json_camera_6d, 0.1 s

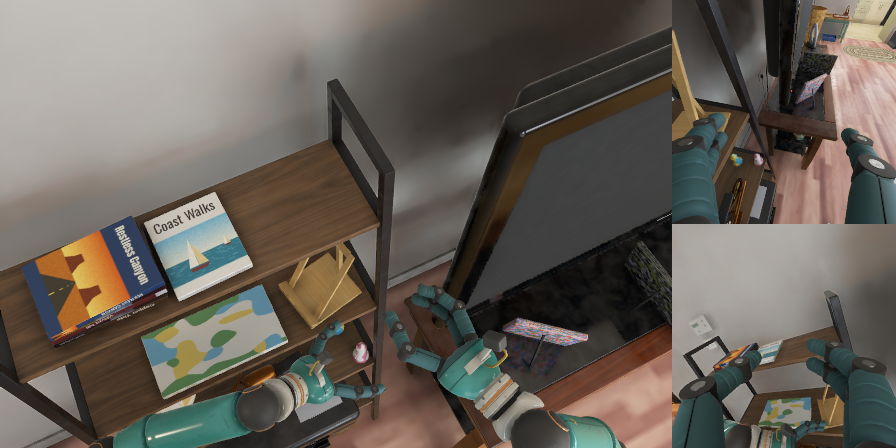R 102 119 906, -67 -65 36, 70 -38 60, 49, tips 0 -34 145, 12 33 147, -12 33 147. L 35 255 1228, 69 -21 69, 59 71 -39, 126, tips 0 73 146, 12 -72 147, -12 -72 147. Camera 2235, 0 -47 -88
{"right": {"position": [0.102, 0.119, 0.906], "rotation": [0.252, -0.654, -0.713, 0.702, -0.384, 0.600], "gripper": 0.049, "thumb": [0.000, -0.034, 0.145], "index": [0.012, 0.033, 0.147], "middle": [-0.012, 0.033, 0.147]}, "left": {"position": [0.035, 0.255, 1.228], "rotation": [0.409, -0.677, -0.612, 0.593, 0.707, -0.385], "gripper": 0.126, "thumb": [0.000, 0.073, 0.146], "index": [0.012, -0.072, 0.147], "middle": [-0.012, -0.072, 0.147]}}

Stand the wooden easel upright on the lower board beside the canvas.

{"done": true}
